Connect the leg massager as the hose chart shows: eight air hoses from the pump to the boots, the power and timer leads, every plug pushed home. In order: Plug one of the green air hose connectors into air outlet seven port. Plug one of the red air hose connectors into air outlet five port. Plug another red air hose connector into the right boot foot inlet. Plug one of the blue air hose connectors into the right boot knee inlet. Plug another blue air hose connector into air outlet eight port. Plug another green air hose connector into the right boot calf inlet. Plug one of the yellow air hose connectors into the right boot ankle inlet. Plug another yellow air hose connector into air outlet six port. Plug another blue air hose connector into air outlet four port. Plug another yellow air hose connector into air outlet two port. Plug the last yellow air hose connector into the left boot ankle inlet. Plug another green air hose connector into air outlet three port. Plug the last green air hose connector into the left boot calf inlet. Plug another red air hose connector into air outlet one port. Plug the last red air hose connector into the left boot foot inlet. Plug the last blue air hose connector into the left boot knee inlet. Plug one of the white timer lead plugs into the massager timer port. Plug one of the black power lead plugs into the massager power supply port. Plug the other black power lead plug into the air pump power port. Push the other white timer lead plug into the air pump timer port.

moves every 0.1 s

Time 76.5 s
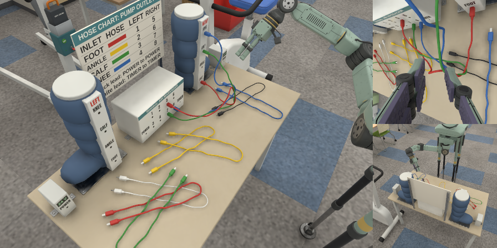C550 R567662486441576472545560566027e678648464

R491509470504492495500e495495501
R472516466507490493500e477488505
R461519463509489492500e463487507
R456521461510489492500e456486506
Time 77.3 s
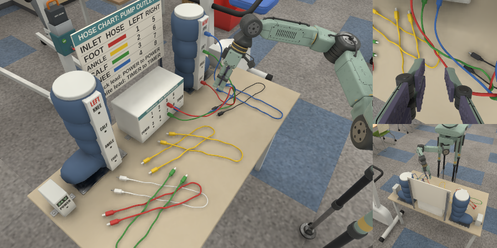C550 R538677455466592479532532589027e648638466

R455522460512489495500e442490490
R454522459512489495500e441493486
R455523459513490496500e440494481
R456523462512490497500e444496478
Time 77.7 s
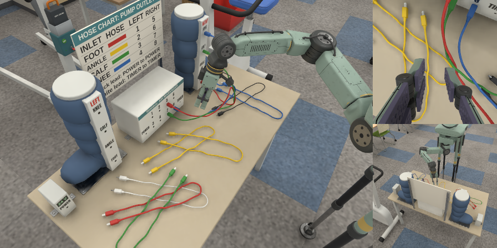C550 R519687438476597491519514597027e623635460

R459523467511491497500e448500476
R464525477508493498500e457505478
R469530490506496499500
R475532502503498500500
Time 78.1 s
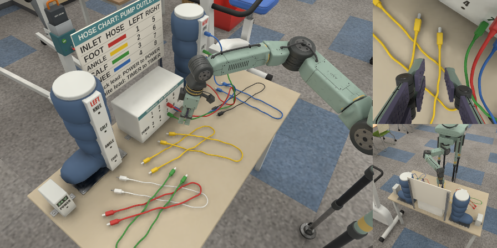C550 R504698428480598501508501600027e603637451

R481530508
R486524510
R492515507
R496507504
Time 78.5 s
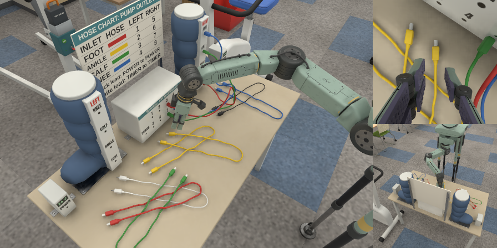C550 R497708431480598501507500600027e598644448

R499502502
hold
hold
hold
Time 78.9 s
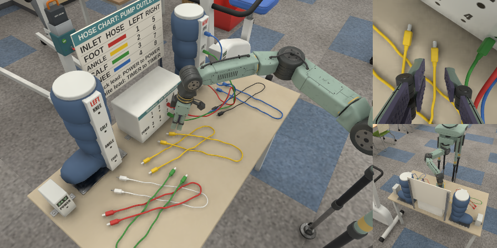C550 R497708431480598501508500600027e598644448

R496501500501500501500
R493504500501501502500
R493510500e496502497
R496517500
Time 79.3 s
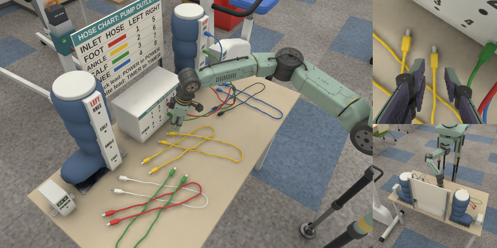C550 R495711431478598502508500600027e597645448

R498522500500500501500
R500526500
R500525501
R500519500
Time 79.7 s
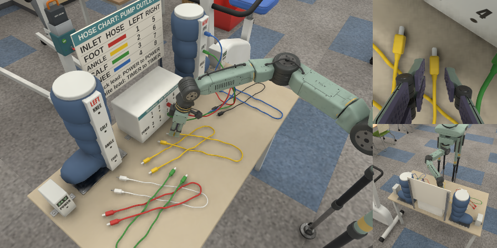C550 R494721431478597502509500600027e596650448

R500512500
R500506500
R500502500
hold
R500500500
hold
R500500500500500500479
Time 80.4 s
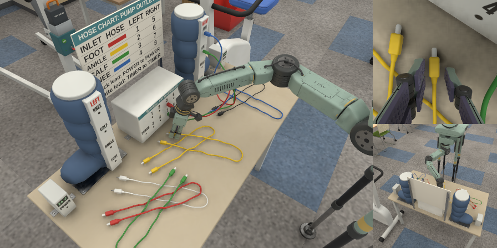C550 R494724431477597502508500600027e596652448

hold
hold
hold
hold
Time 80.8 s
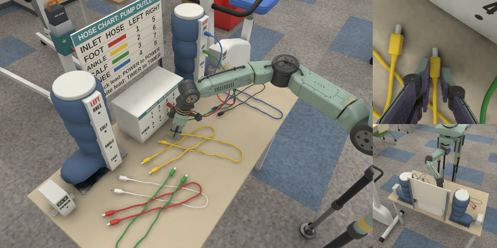C550 R494724431477597502508500600014e596652448

hold
hold
hold
hold
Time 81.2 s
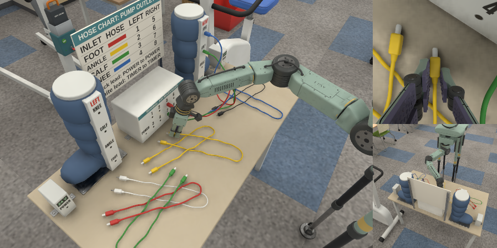C550 R494724431477597502508500600013e596652448

R502498499e499495500
R505495496
R514487490
R523478484
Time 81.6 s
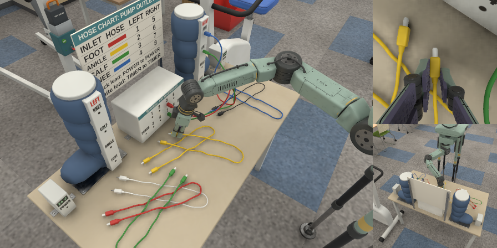C550 R498720428477597503509499600013e598650449

R532467478e522473512
R539460472
R543458469
R544459471e525473508
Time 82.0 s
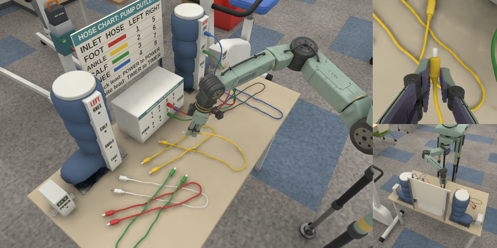C550 R515704416476597503509499600013e609638454

R542465481498501499500e528475508
R540473495496503499500e534483511
R541482513492506500500e548496518
R542489530490508501500e561507522
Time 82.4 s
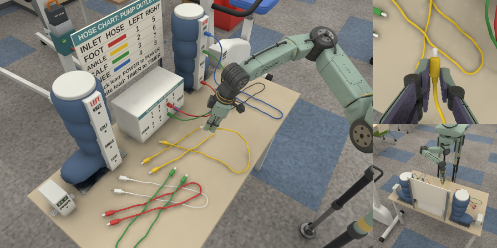C550 R532693417476597498514506599013e624631459

R546493542488510503500e572515521
R548494547487511504500e578520516
R549495548487511504500e578525509
R548496548487510504500e574525501
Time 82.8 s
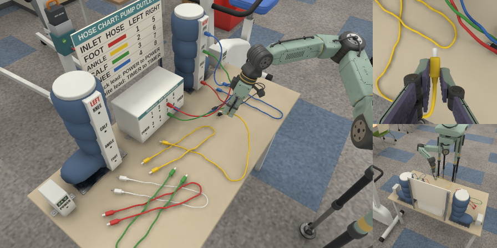C550 R552691436468594485528525593013e656639466

R549496549488511505500
R548496549488511505500
R545496552488511506500e558527485
R539496554489511506500
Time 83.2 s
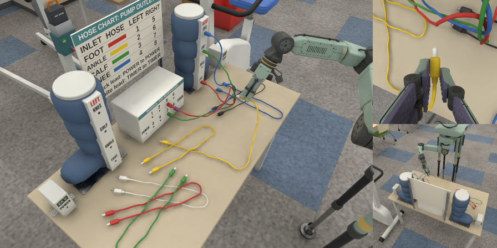C550 R572689457457587475539543581013e684651462

R530496562489512507500
R519496566490511507500e510521495
R505498567491510506500e493511503
R491498561494508505500
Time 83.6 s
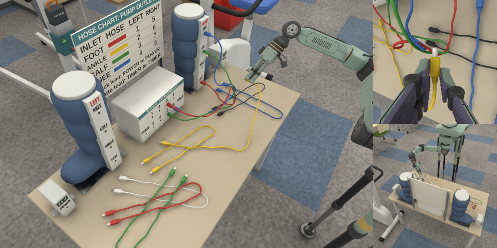C550 R578688484445578470545558567013e691659459

R476499553496506503500
R466499544498503502500e454497516
R458500536e448492515
R454500533e443491512
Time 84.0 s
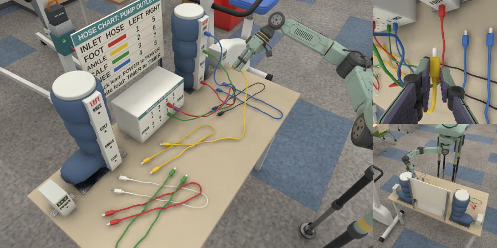C550 R564687502442575469546562564013e672659465

R454501528e443491508
R455501524
R458503511
R461506496
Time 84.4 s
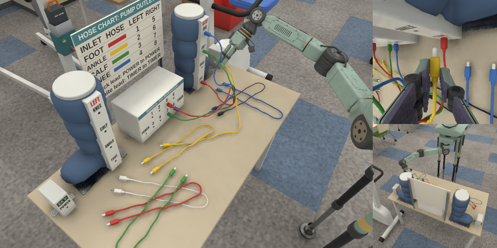C550 R547688510441575469546562564013e649656468

R467508484
R474509479501501500500
R483506482e500503500
R491503489e501500500
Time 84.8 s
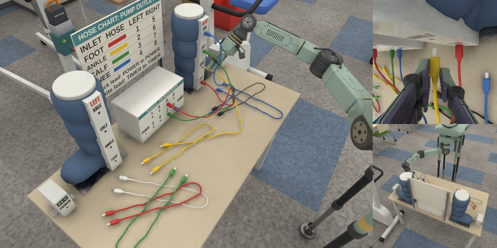C550 R537692503441576471547561564013e645658467

R497501496e501499500
hold
R500500500
hold
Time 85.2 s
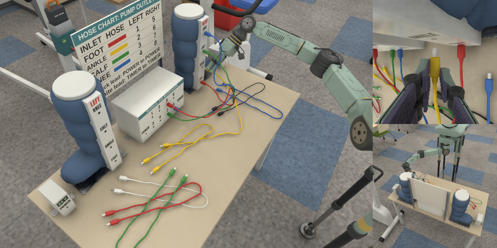C550 R537692502441575471547561564013e645658467

hold
R499500500
R498500501500499500500
R496499502
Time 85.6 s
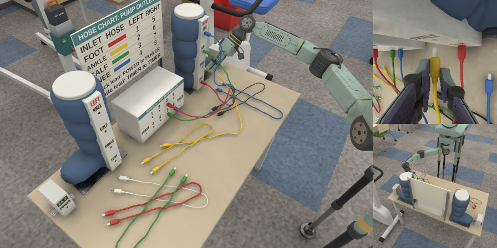C550 R537692503441575470546561564013e644658467

R493499504
R491500506
R490500507
R490500506
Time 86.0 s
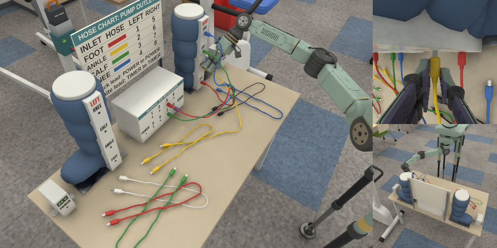C550 R533692505442576469546561564013e638657466

R491499506
R492500505
R493500505501501502500
hold
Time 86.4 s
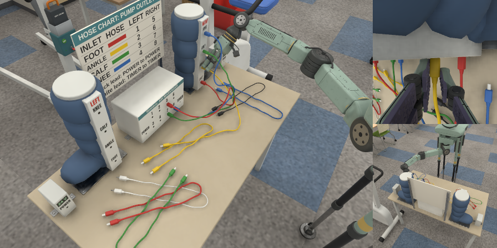C550 R532692506443576469546561564013e634657466

hold
R498499501
R499499500
R500499499
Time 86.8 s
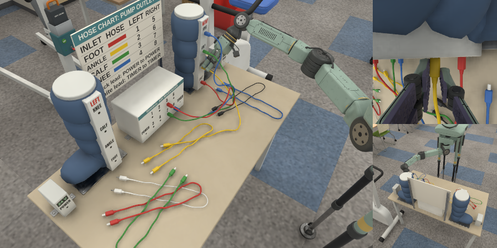C550 R532692506442576469546561564013e635657466

R501499499
R501499499
hold
hold
R501499499500500500514
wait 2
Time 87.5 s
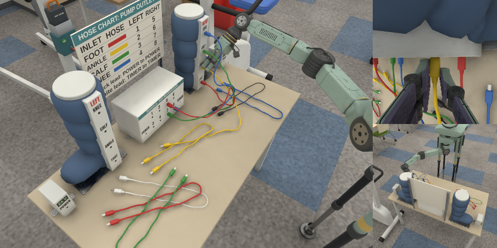C550 R532692506441575470546561564013e636657466

hold
hold
hold
hold
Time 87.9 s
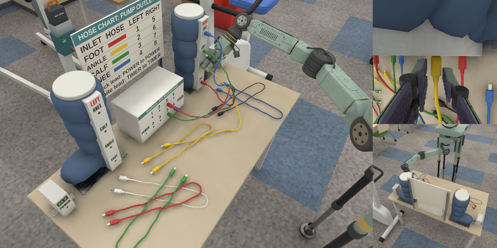C550 R532691505441575470546561564025e637657466

hold
R502500499
R504500498
R512498494
